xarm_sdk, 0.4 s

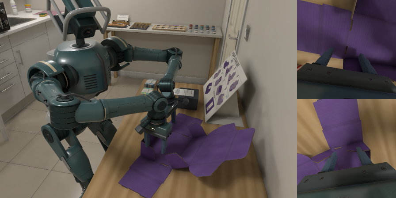R 489 -111 86, -1 1 -100, -100 -1 1, 61. L 443 110 34, 15 -2 -99, -1 -100 2, 80. Base. Camera 822 -729 706, -44 74 -50, 85 52 1
right.set_servo_cartesian([488.8, -111.3, 86.1, 179.6, 0.8, -89.4])
right.set_gripper_position(475)
left.set_servo_cartesian([442.8, 110.3, 34.5, 179.1, -8.4, -0.4])
left.set_gripper_position(615)
base.move(0.0, 0.0, 0.0)

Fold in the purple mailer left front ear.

right.set_servo_cartesian([487.2, -112.4, 74.1, 180.2, 0.5, -89.6])
right.set_gripper_position(479)
left.set_servo_cartesian([462.5, 103.7, 83.4, 179.2, -7.1, -0.5])
left.set_gripper_position(306)
